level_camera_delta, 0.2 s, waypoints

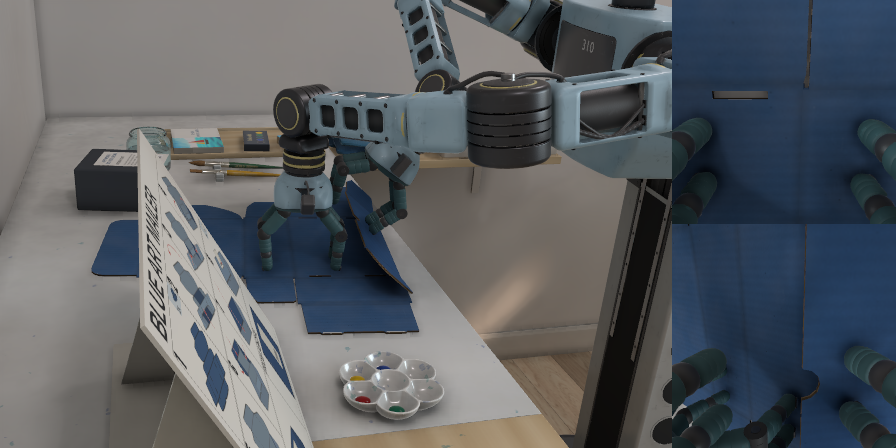R 45 424 1095, -58 81 -7, 81 59 10, 64, tips 19 -39 124, 19 41 126, -19 42 126, -19 -39 124. L -29 470 1012, 0 100 0, -99 0 -11, 84, tips 19 50 131, 19 -50 131, -19 -50 131, -19 51 131. Base. Camera 486, 2 38 92, 100 -5 0

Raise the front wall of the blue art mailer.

R522492502500500500515t500494507i500510509m500509509r500493507 L501517500500499500505t500499501i500494500m500504501r500499500 B500500500
